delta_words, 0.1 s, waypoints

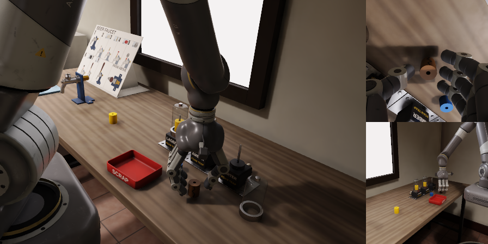R 59 442 584, 0 100 0, -100 0 4, 42, tips 0 -33 176, 30 31 178, 0 32 178, -30 31 178. Camera 485, 3 43 90, 100 -6 0

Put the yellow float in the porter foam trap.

R left 9 up 41 away 11 tipaway 0 open 1t500500500i500500500m500502500r500501500
